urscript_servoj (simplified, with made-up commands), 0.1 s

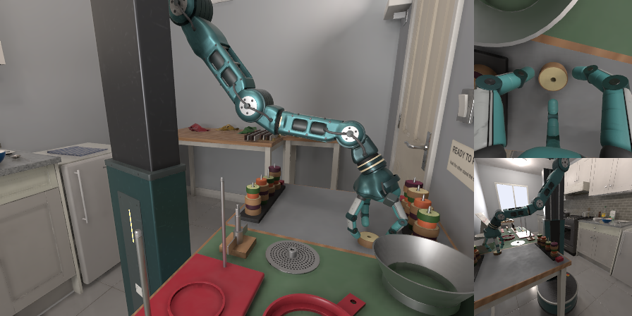R joints 78 31 52 -13 -44 -159, 175 -518 898, 0 0 -100, 4 100 0, 64, tips 0 -40 152, 35 20 152, -35 20 152. Torso joints 840. Base. Camera -469 -625 1231, 75 62 -25, 64 -77 -2
servoj([1.3575, 0.5355, 0.9007, -0.2341, -0.7712, -2.7729])
rq_move(144)
set_thumb([0.000, -0.040, 0.152])
set_index([0.035, 0.020, 0.152])
set_middle([-0.035, 0.020, 0.152])
set_torso([0.840])
set_base([0.000, 0.000, 0.0000])

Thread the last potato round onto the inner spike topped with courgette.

servoj([1.3551, 0.5399, 0.8782, -0.2415, -0.7537, -2.7633])
rq_move(145)
set_thumb([0.000, -0.039, 0.152])
set_index([0.034, 0.020, 0.152])
set_middle([-0.034, 0.020, 0.152])
